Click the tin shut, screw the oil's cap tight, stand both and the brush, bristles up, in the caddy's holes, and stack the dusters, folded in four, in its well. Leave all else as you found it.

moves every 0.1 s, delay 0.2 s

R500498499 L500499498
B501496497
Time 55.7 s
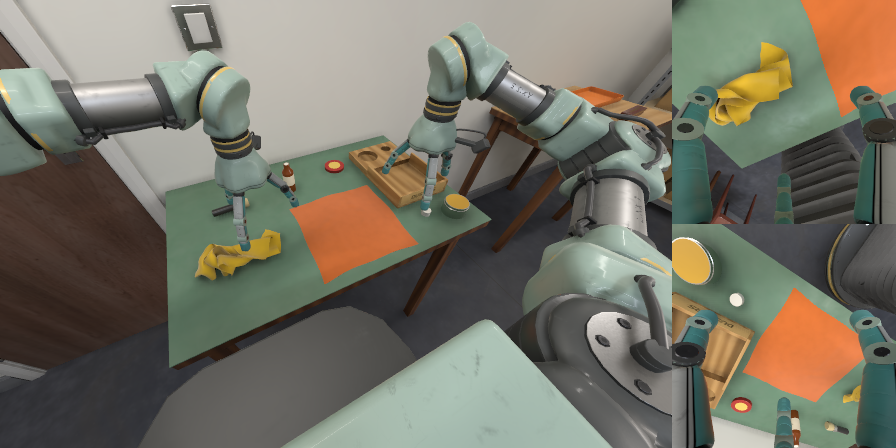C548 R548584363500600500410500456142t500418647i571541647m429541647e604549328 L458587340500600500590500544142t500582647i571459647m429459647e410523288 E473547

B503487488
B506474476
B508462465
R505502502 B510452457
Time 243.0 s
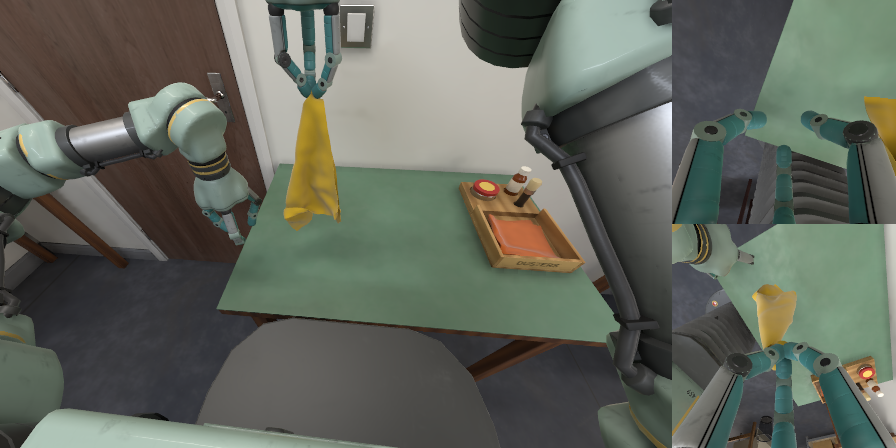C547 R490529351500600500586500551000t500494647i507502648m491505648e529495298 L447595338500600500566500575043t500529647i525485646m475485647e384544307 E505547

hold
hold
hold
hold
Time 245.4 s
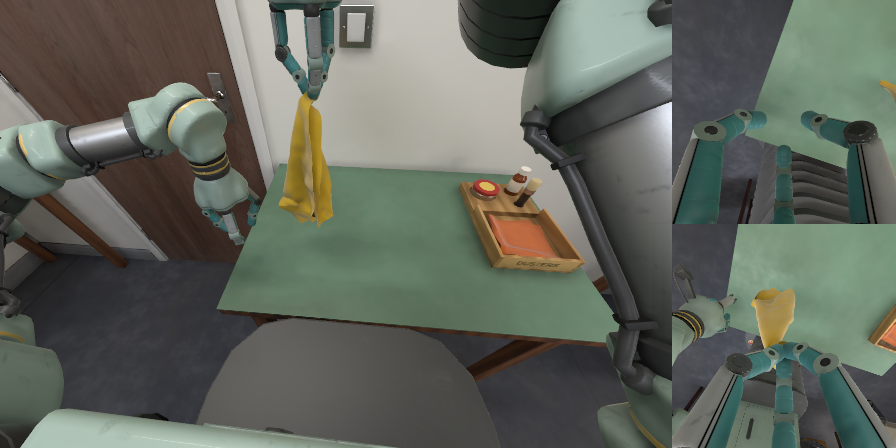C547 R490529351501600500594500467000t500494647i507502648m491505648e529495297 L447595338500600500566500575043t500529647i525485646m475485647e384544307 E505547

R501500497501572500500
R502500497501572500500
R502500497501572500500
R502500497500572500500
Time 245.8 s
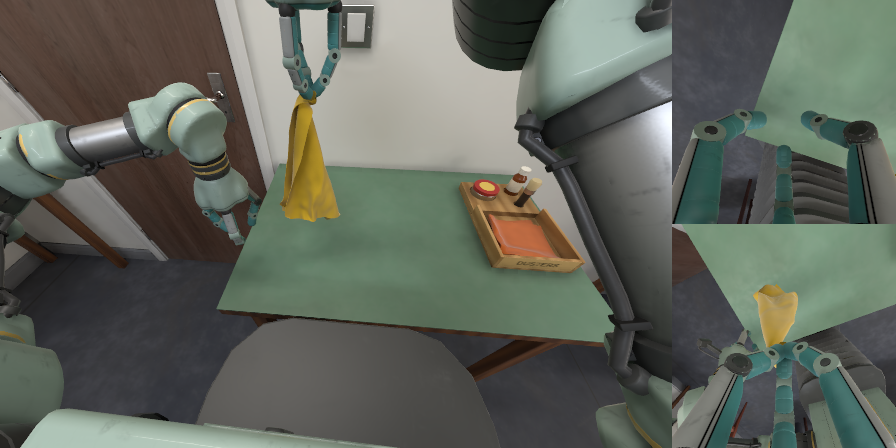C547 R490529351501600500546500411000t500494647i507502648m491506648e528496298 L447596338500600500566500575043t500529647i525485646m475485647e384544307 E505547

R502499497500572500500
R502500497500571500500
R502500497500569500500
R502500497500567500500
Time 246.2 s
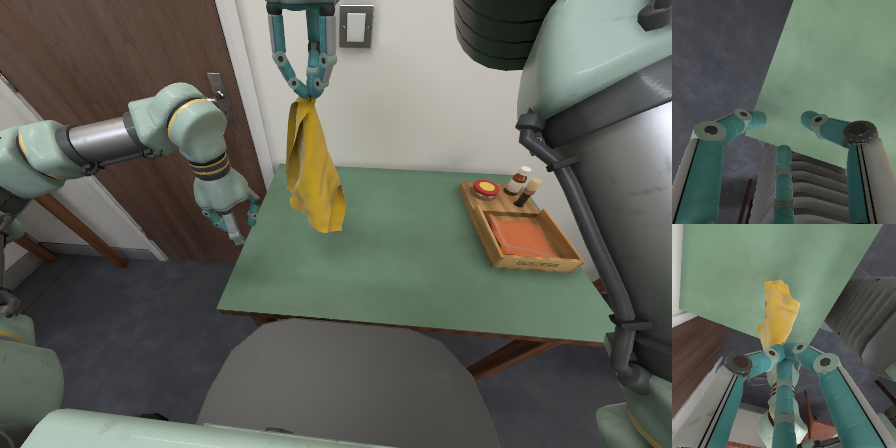C547 R490529351500600500471500404000t500494647i507502648m491506648e529496298 L447595338500600500566500575043t500529647i525485646m475485647e384544307 E505547

R502500497500564500500
R502500497500560500500
R502500497501555500500t500513493
R502500497501548500500
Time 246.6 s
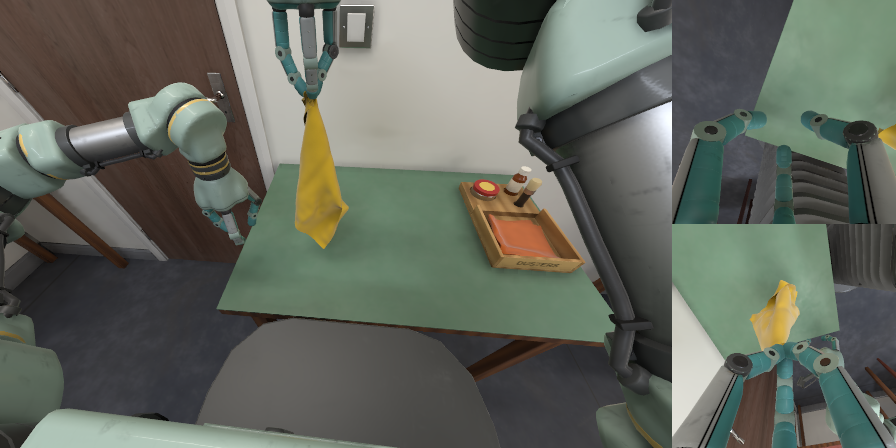C547 R490529351500600499415500447000t500494647i507502648m491506648e529496298 L447595338500600500566500575043t500529647i525485646m475485647e384544307 E505547

R502499497500542500500
R502499497500535500500
R501499498500529500500
R501500498500520500500
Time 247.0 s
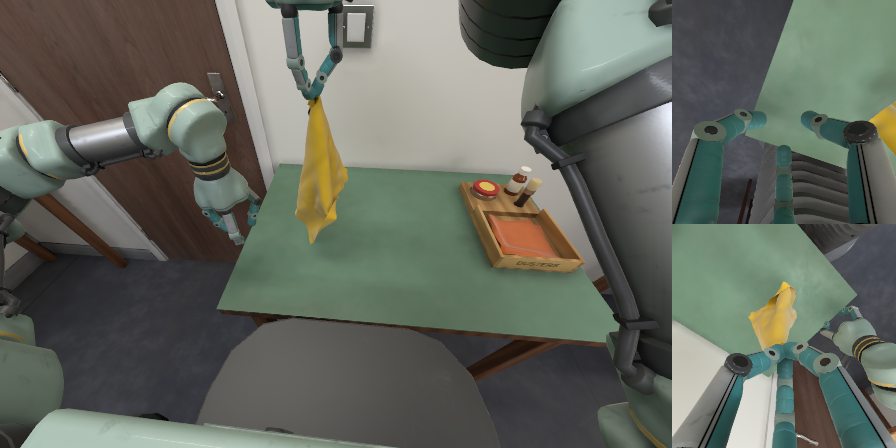C547 R490529351500600500400500495000t500494647i507502648m491506648e529495298 L447595338500600500566500575043t500529647i525485646m475485647e384544307 E505547

hold
R502500497
hold
hold
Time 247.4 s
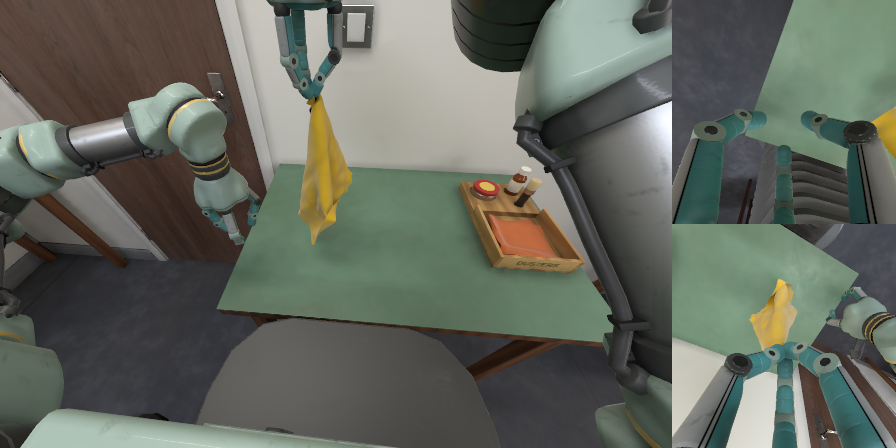C547 R490529351500600499401500517000t500494647i507502648m492506648e528496298 L447596338500600500566500575043t500529647i525485646m475485647e384544307 E505547

hold
hold
hold
hold
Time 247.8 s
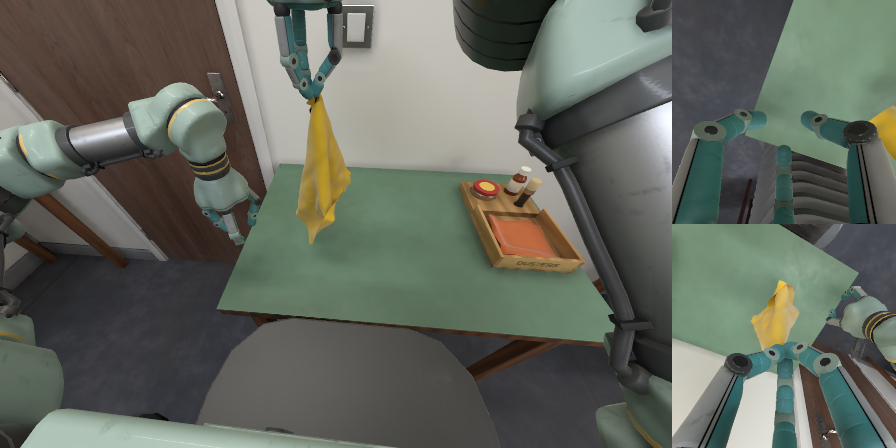C547 R490529351500600499402500517000t500494647i507502648m492506648e529496298 L447595338500600500566500575043t500529647i525485646m475485647e384544307 E505547

hold
hold
hold
hold
hold
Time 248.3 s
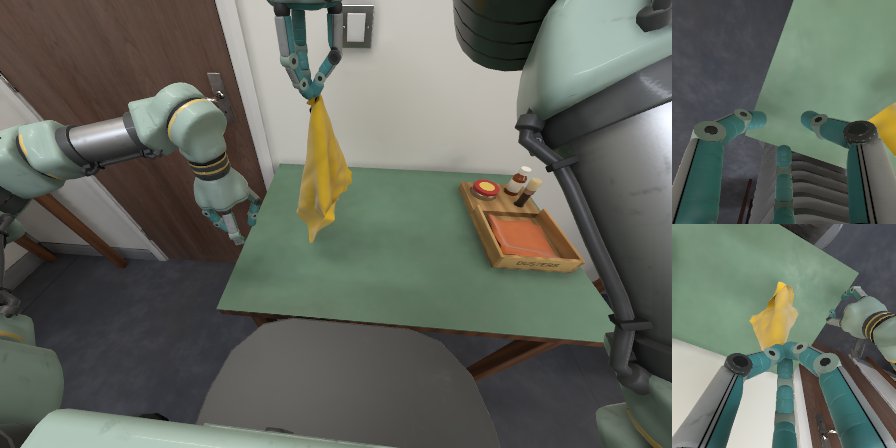C547 R490529351500600499402500517000t500494647i507502648m492506648e529496298 L447595338500600500566500575043t500529647i525485646m475485647e384544307 E505547

hold
hold
hold
R502500497501499500500
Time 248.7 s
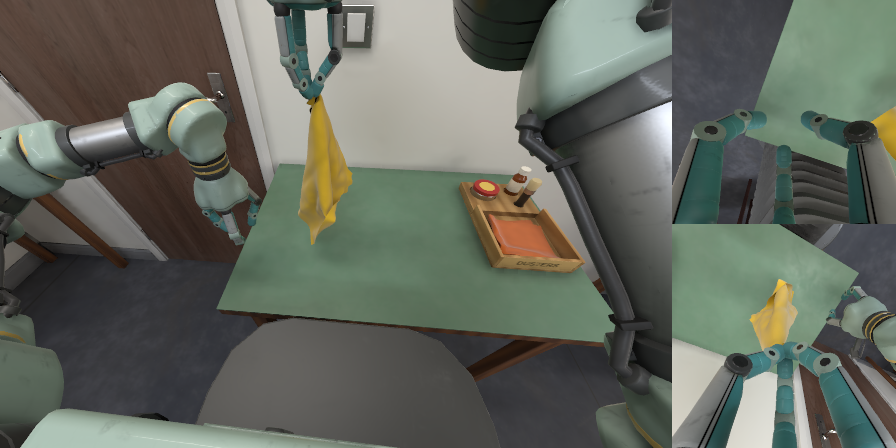C547 R490529351500600499402500517000t500494647i507502648m492506648e529496298 L447595338500600500566500575043t500529647i525485646m475485647e384544307 E505547

R503502498501494500500
R503504499500486500500
R504507500500478500500
R504510501500471500500
R505511501500468500500
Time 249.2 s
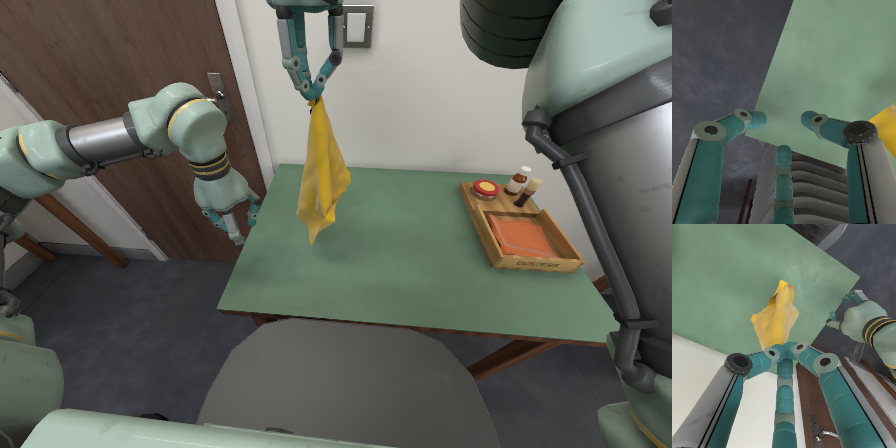C547 R490530352500600500400500509000t500494647i507502648m492506648e530495298 L447595338500600500566499575043t500529647i525485646m475485647e384544307 E505547

R505512501500467501500
R507513501500467501500
R509515501500469500500
R517521501500476500500
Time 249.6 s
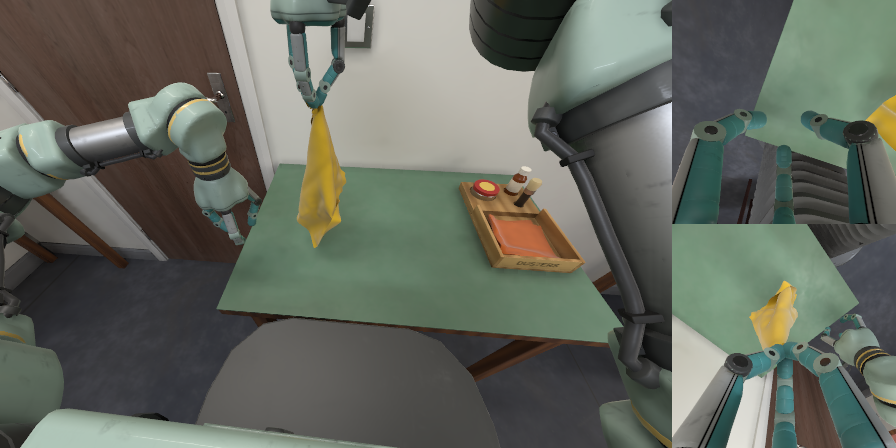C547 R491534353500600500403500476000t500494647i507502648m491506648e532496299 L447596338500600500566500575043t500529647i525485646m475485647e384544307 E505547

R524529501500483500500
R532535500
R536538500
R537539499
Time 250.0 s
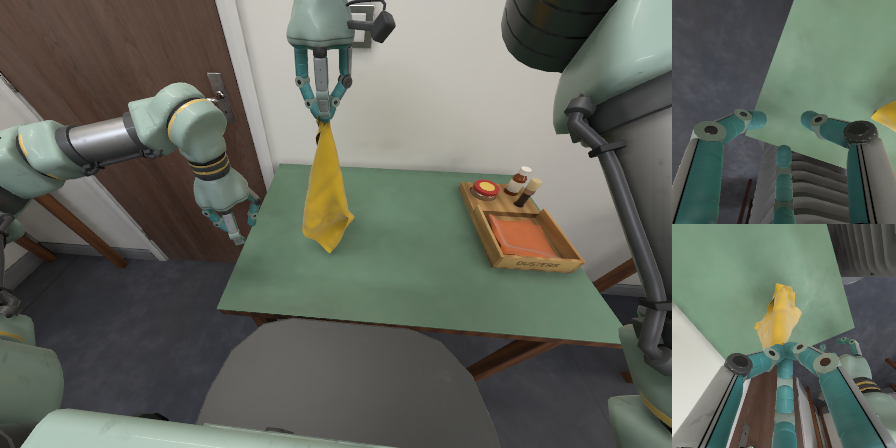C547 R496541354500600500412500452000t500494647i507502648m491506648e541497302 L447596338500600500566499575043t500529647i525485646m475485647e385544307 E505547

R537539499e548520513
R537540499
R538539500
R538540500
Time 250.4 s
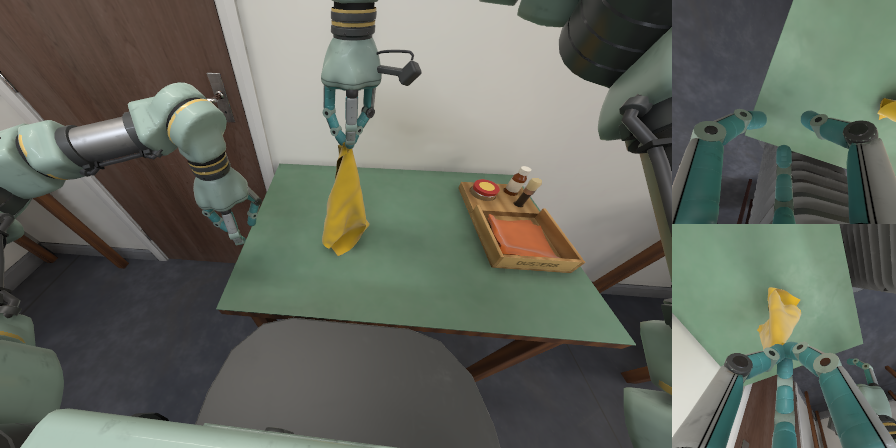C547 R507553354500600500413500450000t500494647i507502648m491506648e557500305 L447595338500600500566500575043t500529647i525485646m475485647e384544307 E505547

R538540500
R538540500
R538540500
R538540500
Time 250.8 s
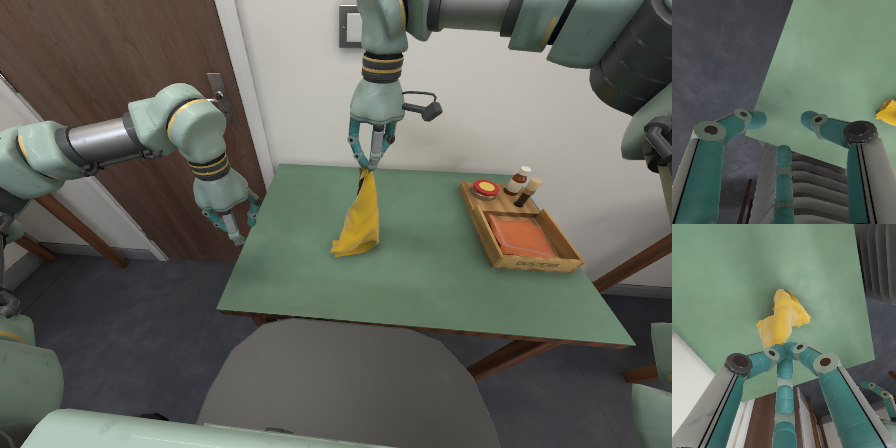C547 R519566354500600500413500450000t500494647i507502648m491506648e570507308 L447596338500600500566500575043t500529647i525485646m475485647e384544307 E505547

R538539500
R538540500
R537539500
R537540500
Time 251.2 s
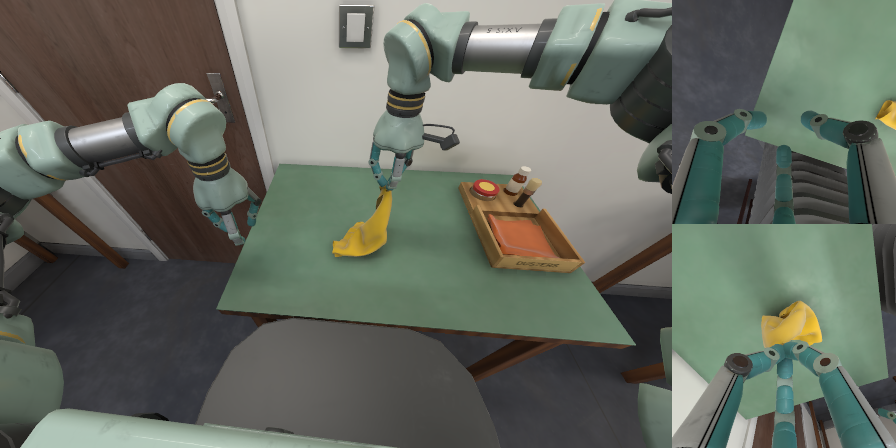C547 R530579355500600500413500450000t500494647i507502648m491506648e582514308 L447596338500600500566500575043t500529647i525485646m475485647e384544307 E505547

R537540500
R538540500
R538540499
R538540500
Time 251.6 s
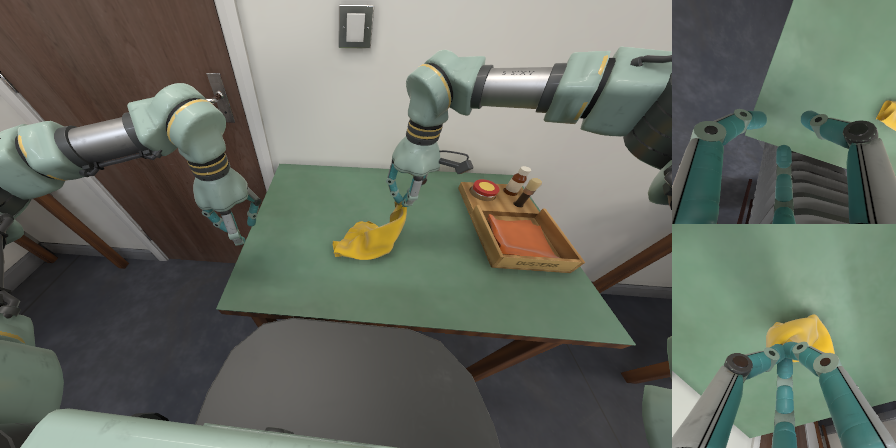C547 R541592355500600500413500450000t500494647i507502648m491506648e591521307 L447596338500600500566499575043t500529647i525485646m475485647e384544307 E505547

R537539500
R532534500
R526527500
R517517499
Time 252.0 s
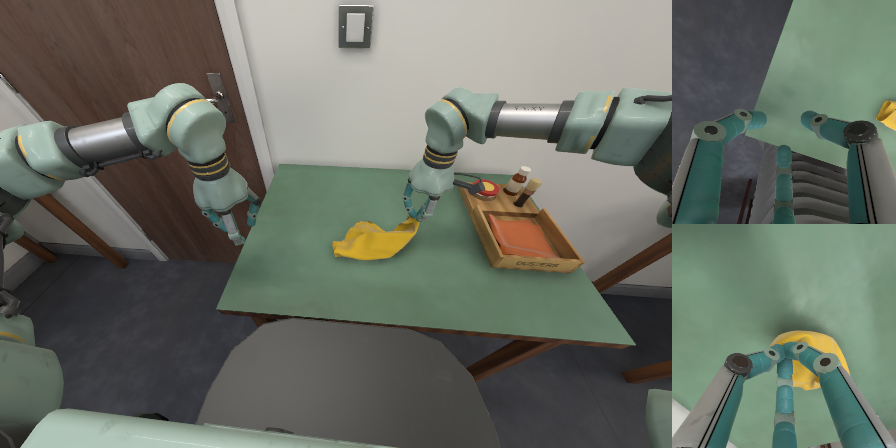C547 R553604356500600500413500450000t500494647i507502648m491506648e599529305 L447596338500600500566500575043t500529647i525485646m475485647e384544307 E505547

hold
L500499499
hold
hold
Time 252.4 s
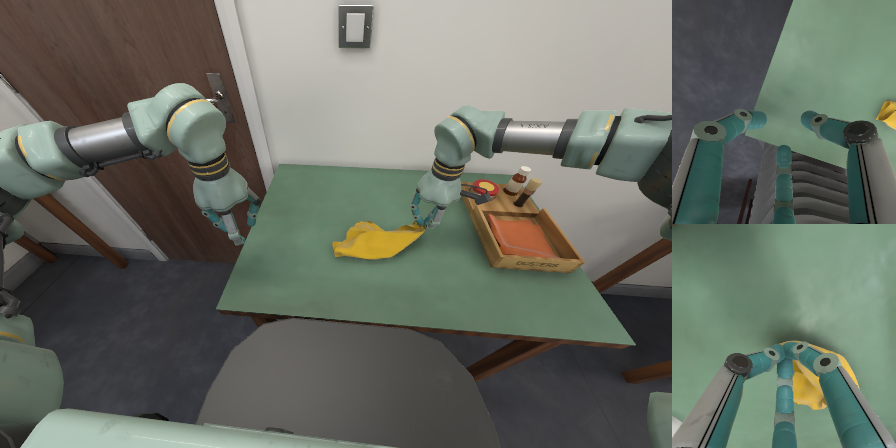C547 R558610356500600500413500450000t500494647i507502648m491506648e603534304 L447596338500600500566500575043t500529647i525485646m475485647e384544307 E505547

hold
hold
R500498500
R499497501
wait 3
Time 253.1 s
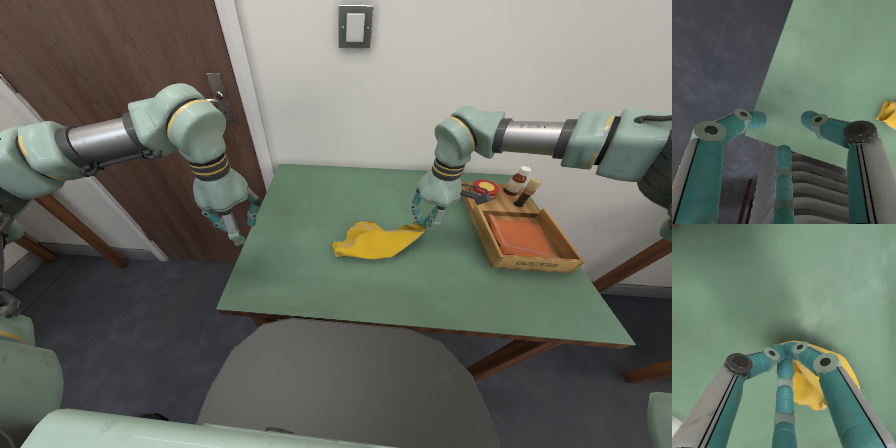C547 R558610356500600500413500450000t500494647i507502648m491506648e603534304 L447596338500600500566500575043t500529647i525485646m475485647e384544307 E505547

hold
R494488498500497500500
R488477497500494500500
R480461496500490500500
R474451496500488500500
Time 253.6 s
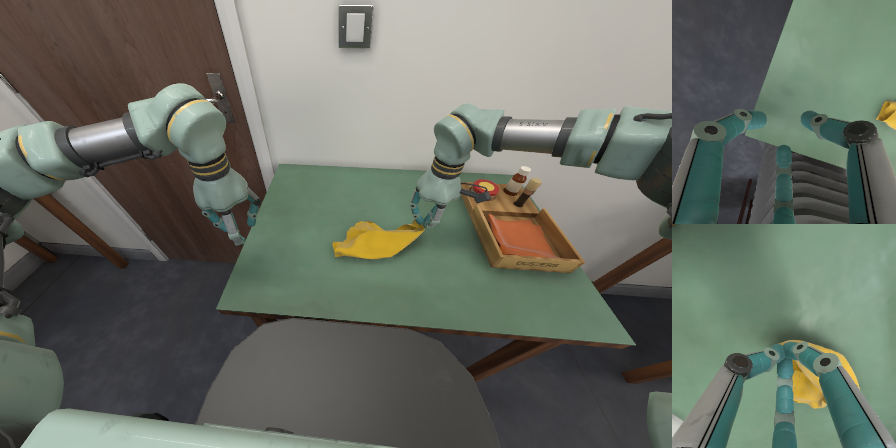C547 R557609356500600500414500449000t500494647i507502648m491506648e602533304 L447596338500600500566500575043t500529647i525485646m475485647e384544307 E505547

R470444495500486500500
R469441495500485500500
R469440495500485500500
R469439495500485500500
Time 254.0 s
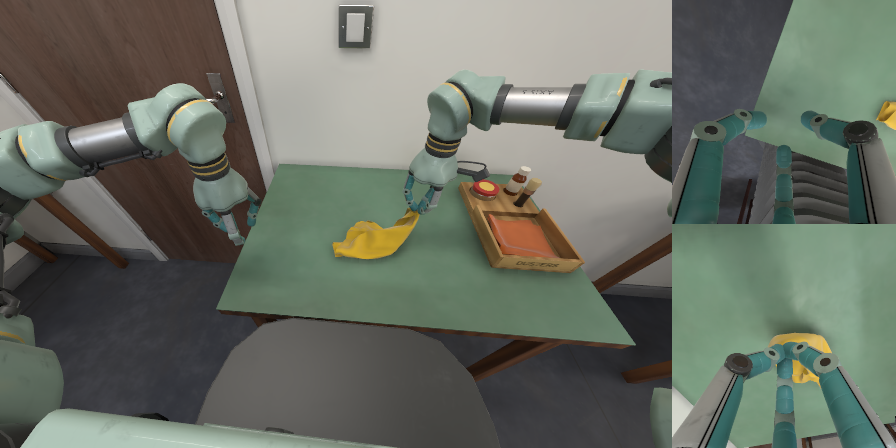C547 R549594355500600500421500439000t500494647i507502648m491506648e598525305 L447596338500600500566500575043t500529647i525485646m475485647e384544307 E505547

R469439495500485500500
R468439495500485500500
R468439494500483500500
R469440494500481500500
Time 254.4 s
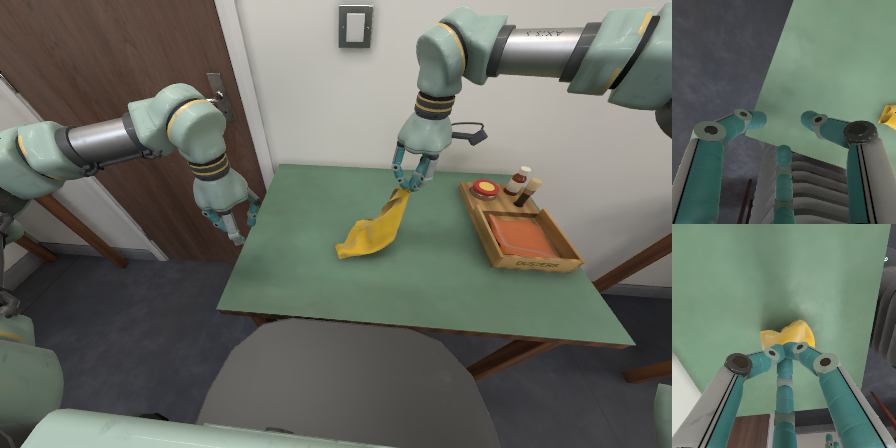C547 R540576354500600500432500427000t500494647i507502648m491506648e590514304 L447596338500600500566500575043t500529647i525485646m475485647e384544307 E505547

R472443494500474500500
R476447495500468500500
R481453495500461500500
R485459496500457500500
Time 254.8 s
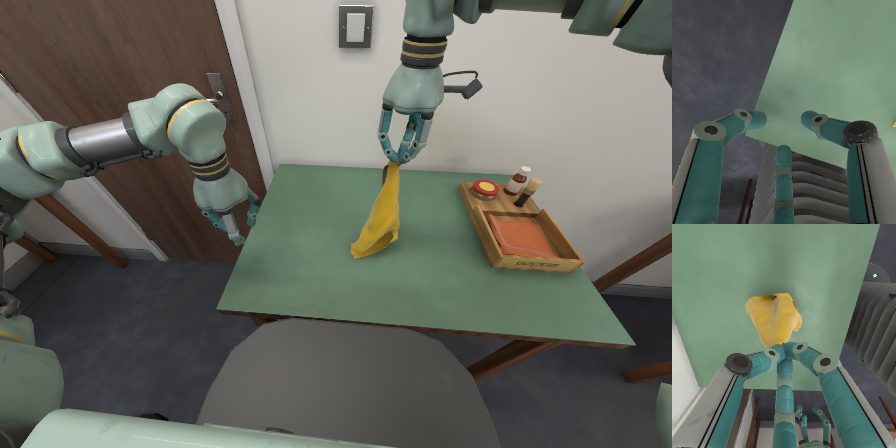C547 R530558353501600500450500413000t500494647i507502648m491506648e580504303 L447596338500600500566500575043t500529647i525485646m475485647e384544307 E505547

R488464495499454501500
R490467496499452501500
R492468496500451500500
R492469496500451500500
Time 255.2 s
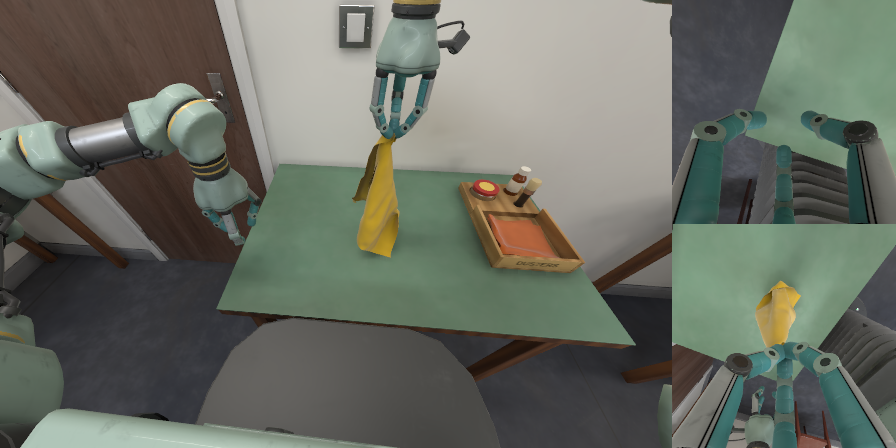C547 R525545352501600500493500400000t500494647i507502648m491506648e572496300 L447596338500600500566500575043t500529647i525485646m475485647e384544307 E505547

R493471495500453500500
R493474496500456500500
R495478496500464500500
R497484497500473500500
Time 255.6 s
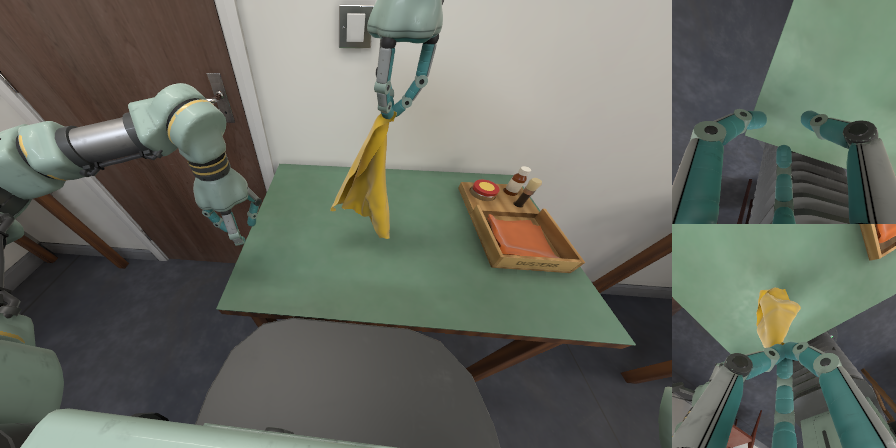C547 R522536351501600500543499410000t500494647i507502648m491506648e566492298 L447596338500600500566500575043t500529647i525485646m475485647e384544307 E505547

R499489497500483500500
hold
hold
hold
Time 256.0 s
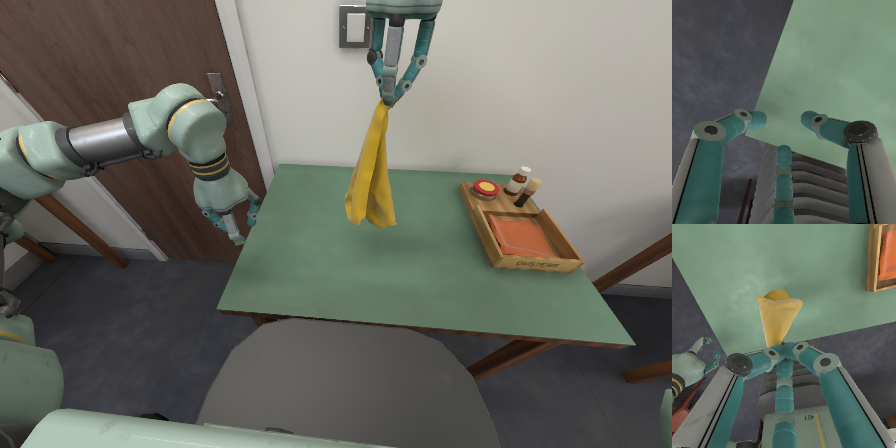C547 R521531351501600500567499426000t500494647i507502648m491506648e563490297 L447596338500600500566500575043t500529647i525485646m475485647e384544307 E505547

hold
hold
hold
hold
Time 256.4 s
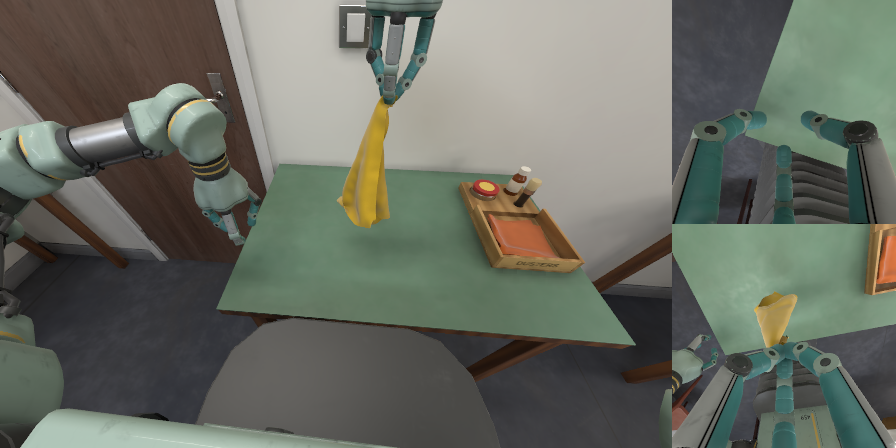C547 R521531351501600500568499427000t500494647i507502648m491506648e562489296 L447596338500600500566500575043t500529647i525485646m475485647e384544307 E505547

R501500498
hold
hold
hold
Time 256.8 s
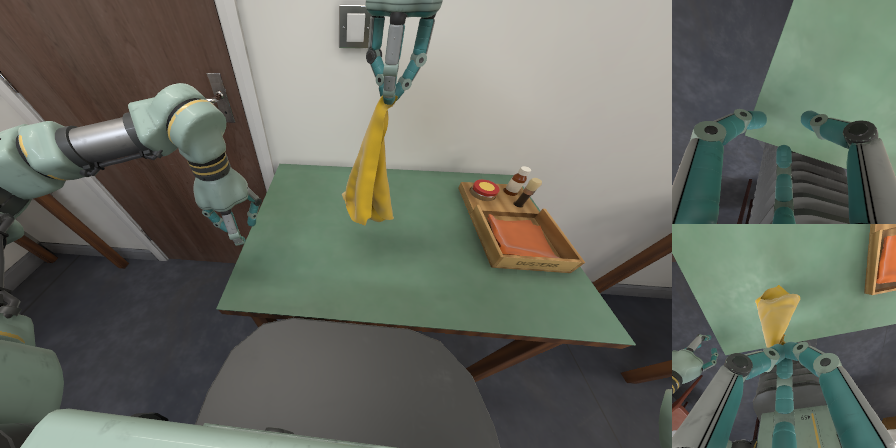C547 R521531351501600500568499427000t500494647i507502648m491506648e562489296 L447596338500600500566500575043t500529647i525485646m475485647e384544307 E505547

hold
hold
hold
hold
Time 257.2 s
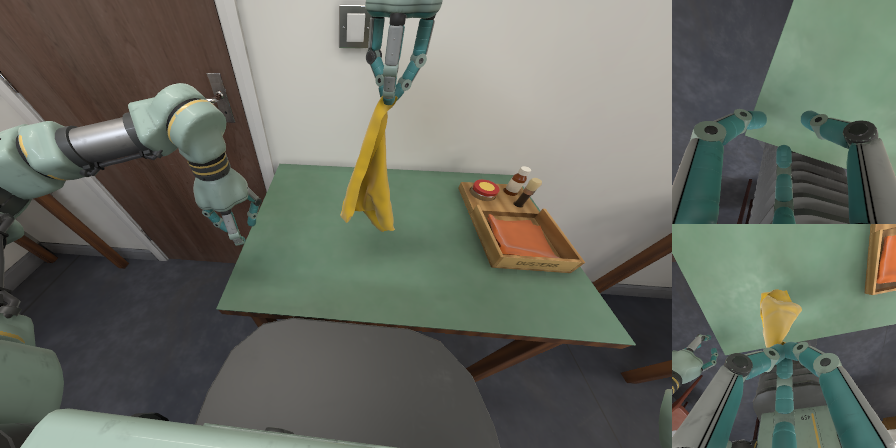C547 R521531351501600500568499427000t500494647i507502648m491506648e562489296 L447596338500600500566500575043t500529647i525485646m475485647e384544307 E505547

hold
hold
hold
hold
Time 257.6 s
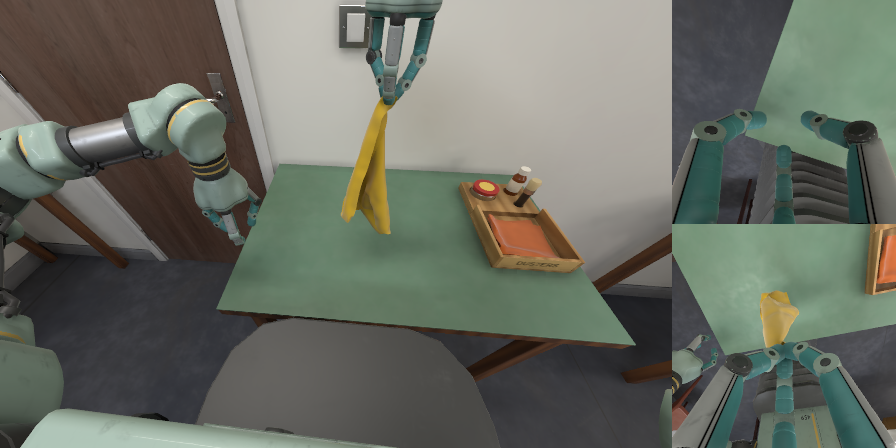C547 R521531351501600500568499427000t500494647i507502648m491506648e562489296 L447596338500600500566500575043t500529647i525485646m475485647e384544307 E505547

hold
hold
hold
hold
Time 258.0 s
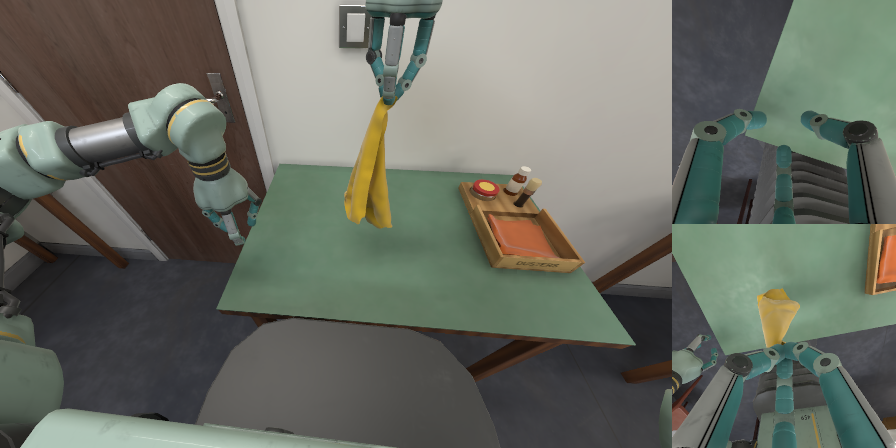C547 R521531351501600500568499427000t500494647i507502648m491506648e562489296 L447596338500600500566500575043t500529647i525485646m475485647e384544307 E505547

hold
hold
hold
hold
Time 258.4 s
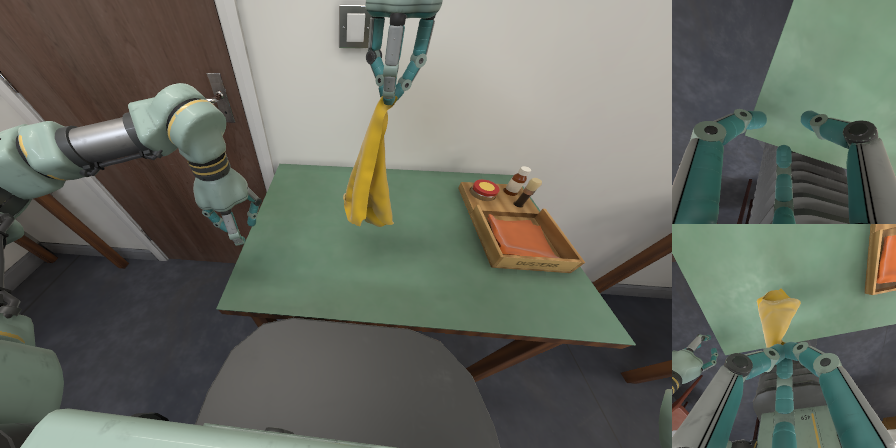C547 R521531351501600500568499427000t500494647i507502648m491506648e562489296 L447596338500600500566500575043t500529647i525485646m475485647e384544307 E505547

hold
hold
hold
hold
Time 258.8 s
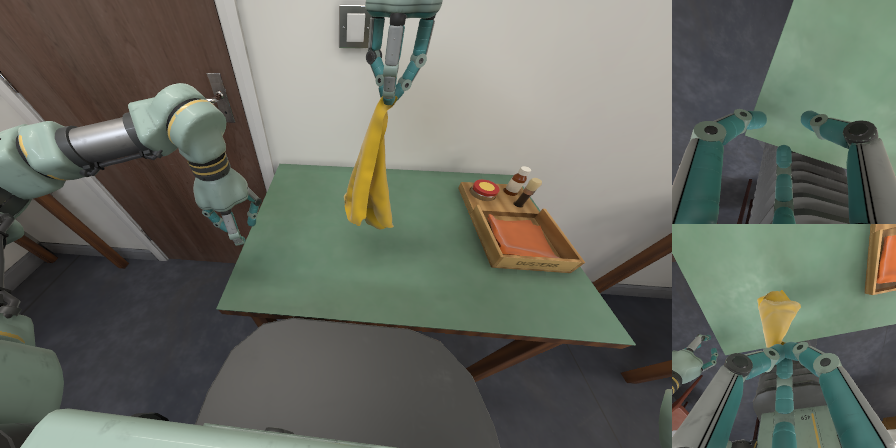C547 R521531351501600500568499427000t500494647i507502648m491506648e562489296 L447596338500600500566500575043t500529647i525485646m475485647e384544307 E505547

hold
hold
hold
hold
